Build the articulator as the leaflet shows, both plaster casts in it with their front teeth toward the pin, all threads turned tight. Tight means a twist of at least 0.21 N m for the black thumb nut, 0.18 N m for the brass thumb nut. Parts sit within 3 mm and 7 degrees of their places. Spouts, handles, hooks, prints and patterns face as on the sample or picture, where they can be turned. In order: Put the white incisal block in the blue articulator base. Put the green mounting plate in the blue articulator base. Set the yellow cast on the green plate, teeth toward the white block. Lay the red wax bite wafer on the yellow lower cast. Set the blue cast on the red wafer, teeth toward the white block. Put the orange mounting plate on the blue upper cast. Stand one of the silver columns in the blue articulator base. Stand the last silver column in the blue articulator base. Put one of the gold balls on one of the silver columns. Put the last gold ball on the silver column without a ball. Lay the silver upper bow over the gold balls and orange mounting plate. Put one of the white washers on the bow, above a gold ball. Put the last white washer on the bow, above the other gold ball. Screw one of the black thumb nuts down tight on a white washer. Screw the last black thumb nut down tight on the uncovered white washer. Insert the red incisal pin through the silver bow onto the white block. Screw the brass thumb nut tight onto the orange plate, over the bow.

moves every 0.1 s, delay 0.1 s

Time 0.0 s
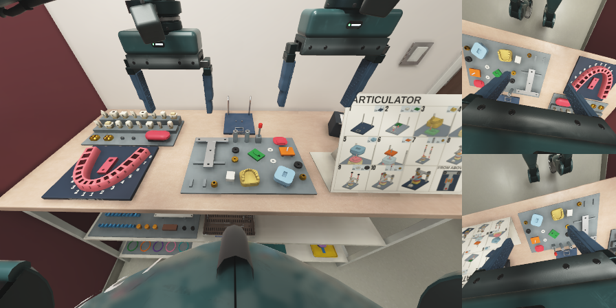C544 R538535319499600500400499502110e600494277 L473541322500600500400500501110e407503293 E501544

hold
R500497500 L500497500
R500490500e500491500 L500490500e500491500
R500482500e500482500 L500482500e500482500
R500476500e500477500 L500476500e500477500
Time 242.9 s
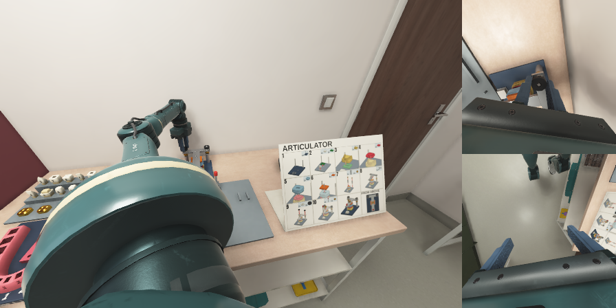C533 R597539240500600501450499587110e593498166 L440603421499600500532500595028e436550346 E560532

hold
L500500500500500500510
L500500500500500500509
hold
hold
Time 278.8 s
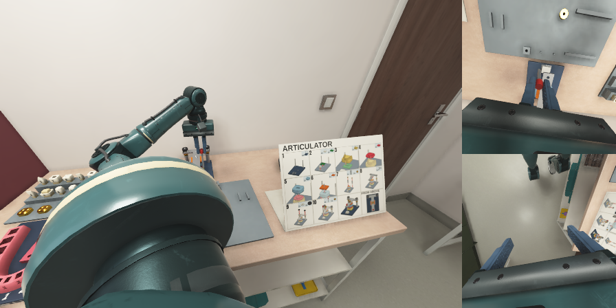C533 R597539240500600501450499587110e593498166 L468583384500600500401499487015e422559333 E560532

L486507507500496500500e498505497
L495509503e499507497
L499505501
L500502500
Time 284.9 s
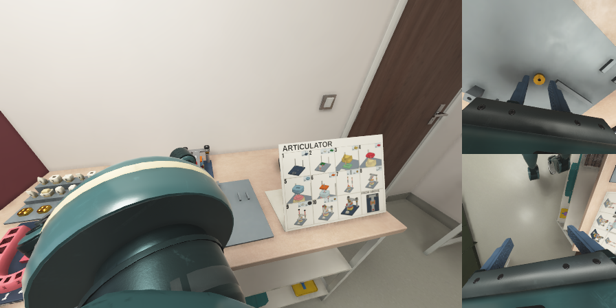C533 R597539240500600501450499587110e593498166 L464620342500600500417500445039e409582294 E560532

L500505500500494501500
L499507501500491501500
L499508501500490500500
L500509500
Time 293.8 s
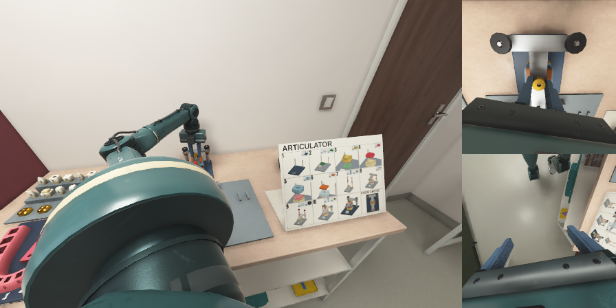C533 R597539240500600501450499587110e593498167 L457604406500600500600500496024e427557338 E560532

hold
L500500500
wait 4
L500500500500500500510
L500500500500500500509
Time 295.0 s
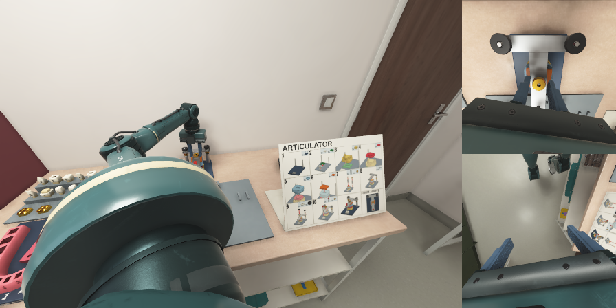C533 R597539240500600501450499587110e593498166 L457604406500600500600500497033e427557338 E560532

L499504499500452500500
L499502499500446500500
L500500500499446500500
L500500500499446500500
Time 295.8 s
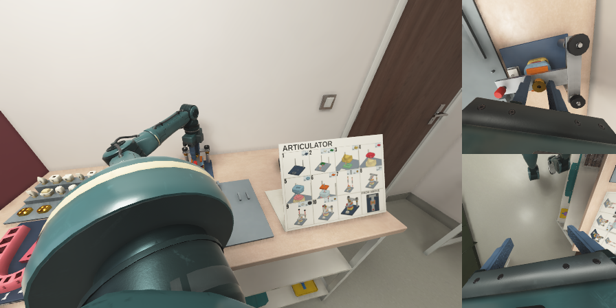C533 R597539240500600501450499587110e593498166 L457605406500600500524500597033e427561338 E560532

L500500499499446500500e500500500
L500500500499446500500
L500499500500445500500
L501499500500446500500
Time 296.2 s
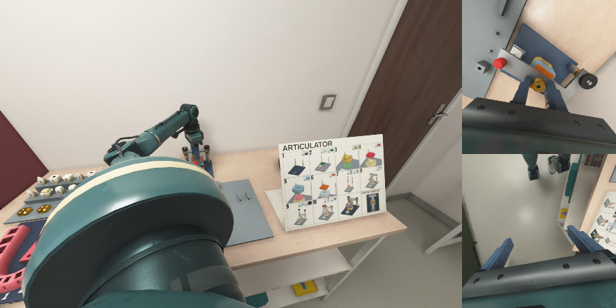C533 R597539240500600501450499587110e593498166 L457604406500600500440500580033e428561338 E560532

L500500500500446500500
L500500500499445500500e501501500
L500500500499445500500
L500499500500446500500
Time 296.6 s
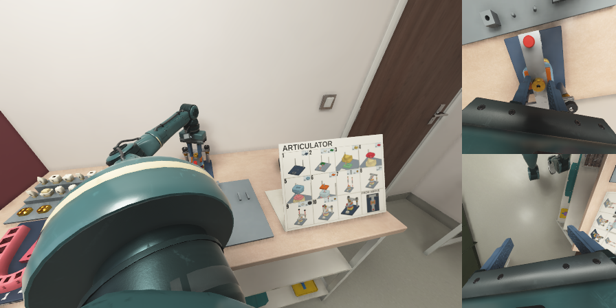C533 R597539240500600501450499587110e593498166 L457604406500600500401500514033e428563338 E560532

L500500500500445500500
L500500500500446500500
L500500500500446500500e502503501
L500499500500445500500
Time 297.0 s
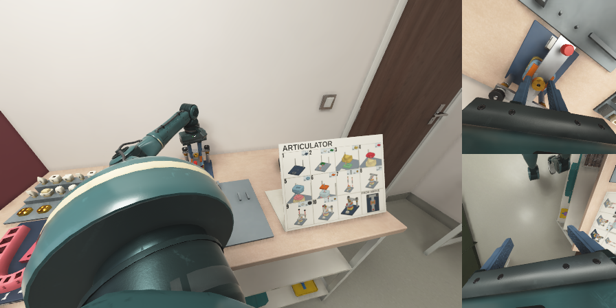C533 R597539240500600501450499587110e593498166 L457604406500600500414500448033e430565338 E560532

L500499500500445500500
L500500500500445500500e502503501
L500500500499446500500
L500500500499446500500
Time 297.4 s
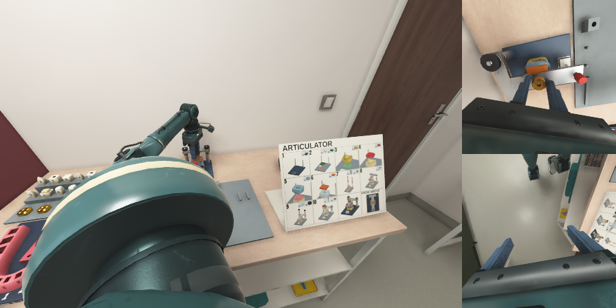C533 R597539240500600501450499587110e593498166 L457604406499600500486500401033e430567338 E560532

L500500500500445500500
L500500500500445501500
L500499500500458500500e502503500
L500499500500478500500
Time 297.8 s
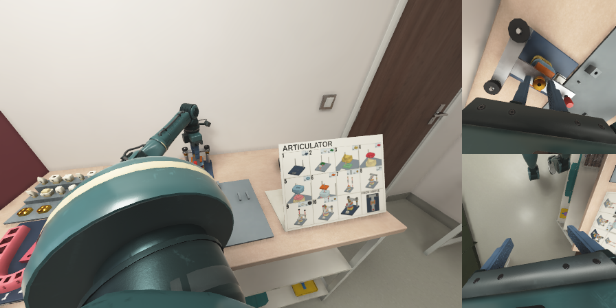C533 R597539240500600501450499587110e593498166 L457604406499600500559500419033e432570338 E560532

L500500500
hold
hold
hold
L500500500500500500484
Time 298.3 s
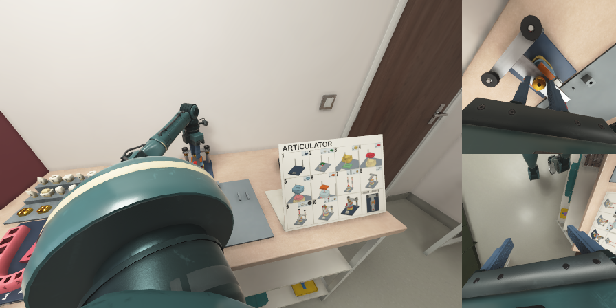C533 R597539240500600501450499587110e593498166 L457604406499600500568500426033e432570338 E560532

hold
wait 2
L500501500
L500503500
L500504500500504500490
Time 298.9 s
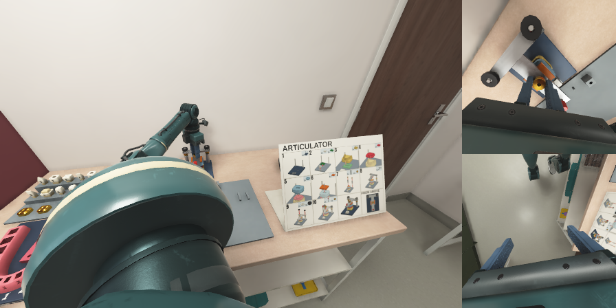C533 R597539240500600501450499587110e593498166 L457604406499600500568500426024e432570339 E560532

L500504500500510500500
L500504500500523500500
L500504500500539500500
L500504500500550500500
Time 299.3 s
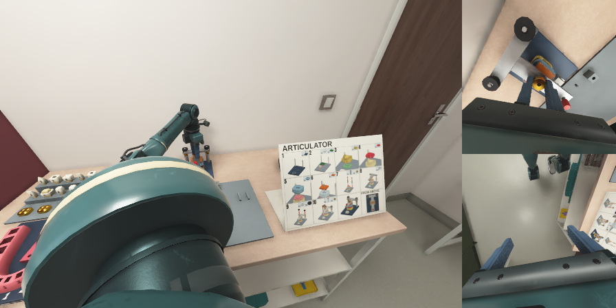C533 R597539240500600501450499587110e593498166 L457604406499600500555500417024e432569339 E560532

L500504500500554500500
L499504500500553500500e495494499
L499504500499553500500e495493499
L500504500499554500500e496494499
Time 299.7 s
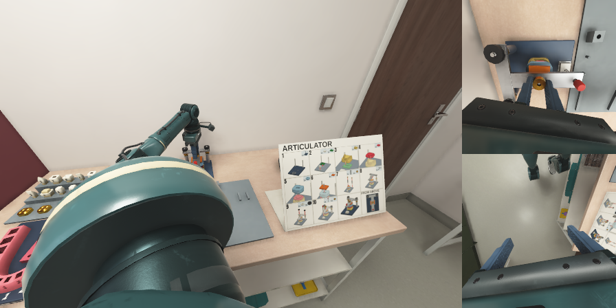C533 R597539240500600501450499587110e593498166 L457604406499600500486500401024e431567338 E560532

L500504499500554500500e497496500
L499504499500554500500e497497499
L499504499499555500500e497496499
L499504499499554500500e498496500
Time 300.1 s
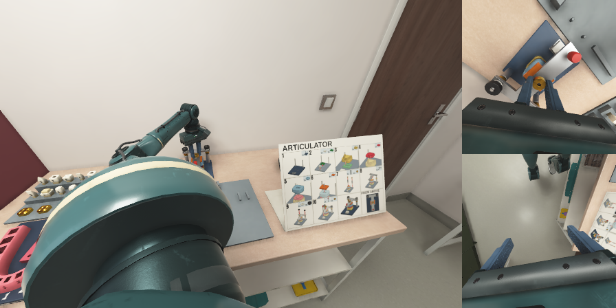C533 R597539241500600501450499587110e593498166 L457604406499600501421500439024e429565338 E560532

L499504499499554500500e498497499
L499504499500554500500e497497499
L499504499500553500500
L499504500499554500500
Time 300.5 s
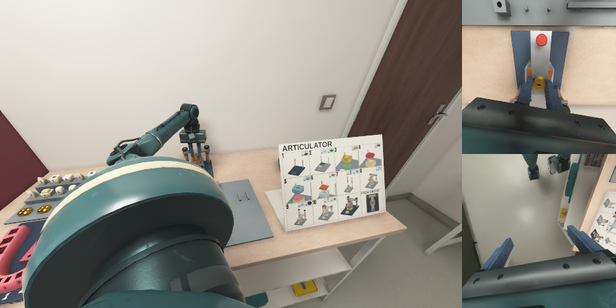C533 R597539240500600501450499587110e593498166 L457604406500600500401500512024e428563338 E560532

L499504500499554500500
L499504499500554500500
L499504499500554500500
L498504500500554501500e497495499
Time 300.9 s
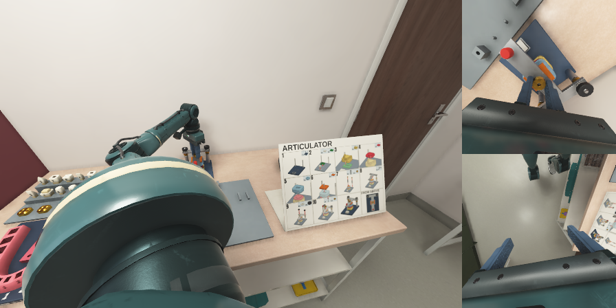C533 R597539240500600501450499587110e593498166 L457604406500600500436500577024e428562338 E560532

L498504500500554500500e497494500
L498504500500554500500
L499504500500553500500
L499504500500554501500
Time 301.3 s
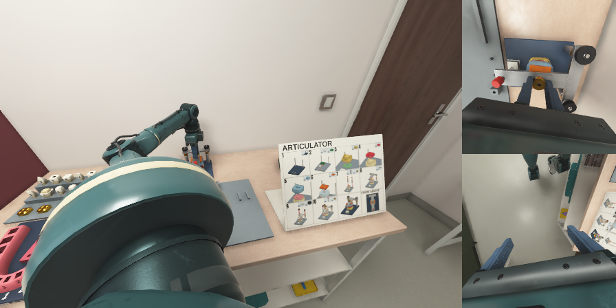C533 R597539240500600501450499587110e593498167 L457604406500600500499500600024e427560338 E560532

L499504500500554500500
L499504500500554500500
L499504500500554500500e498496499
L499504500500554500500e497495498
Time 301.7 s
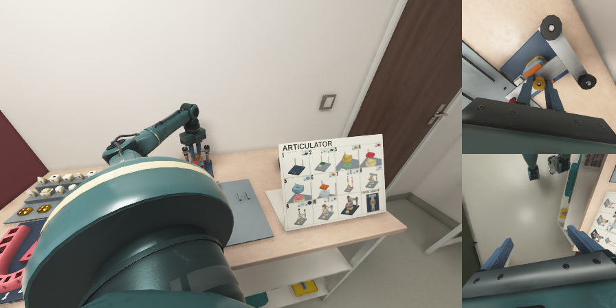C533 R597539240500600501450499587110e593498167 L457604406500600500575500566024e427560338 E560532

L499504501500554500500
L499504501500543500500
L499504500500522500500
hold
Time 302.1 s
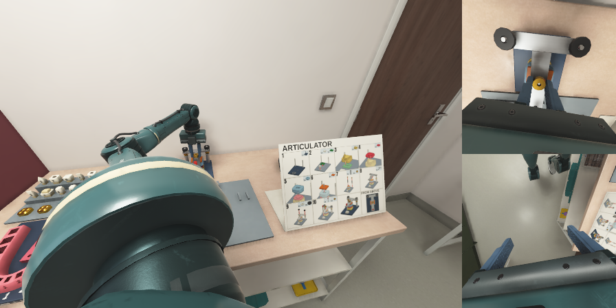C533 R597539240500600501450499587110e593498167 L457604406499600500600501500024e427558339 E560532

hold
L500501501
hold
hold
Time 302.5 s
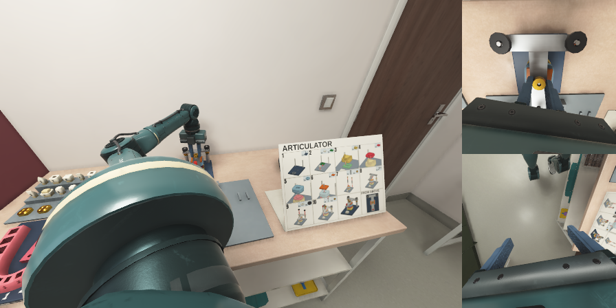C533 R597539240500600501450499587110e593498166 L457604406499600500600501495024e427558338 E560532

hold
L500501500500500500510
L500501500500500500509
hold
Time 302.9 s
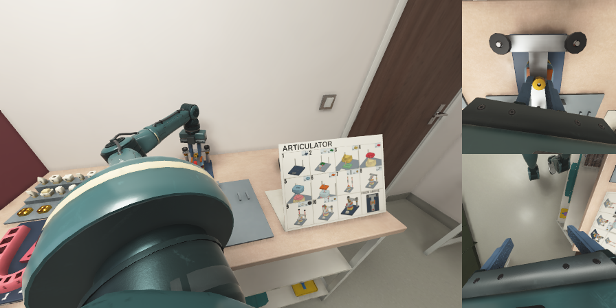C533 R597539240500600501450499587110e593498166 L457604406499600500600501495030e427558338 E560532

hold
L500500500500499500500
L500501500500482500500
L499502500500461500500
L499502500500449500500
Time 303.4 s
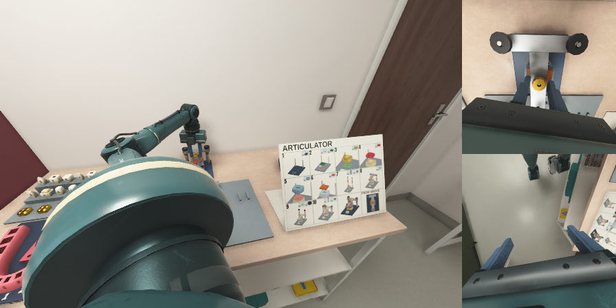C533 R597539240500600501450499587110e593498166 L457604406499600500600501504033e427559338 E560532

L500500500500446500500
L500500500500446500500e500500500
L500500500500446500500
L500500500500446500500
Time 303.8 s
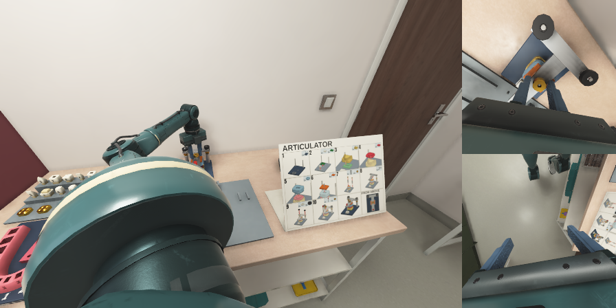C533 R597539240500600501450499587110e593498166 L457605406499600500570501572033e427560338 E560532

L500499500500445500500
L500500500500445500500
L500500500500445500500e501501501
L500500500500446500500
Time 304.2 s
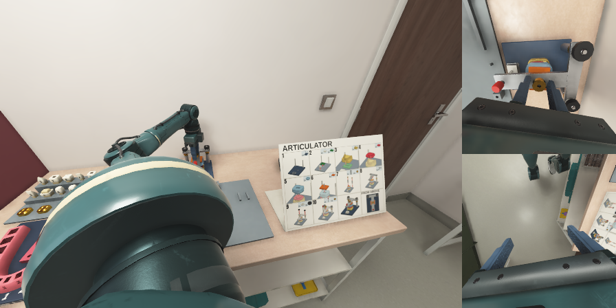C533 R597539240500600501450499587110e593498166 L457604406499600500499500600033e428562338 E560532

L500499500500446500500
L500500500500446500500
L500500500500446500500e501501501
L500500500499445500500
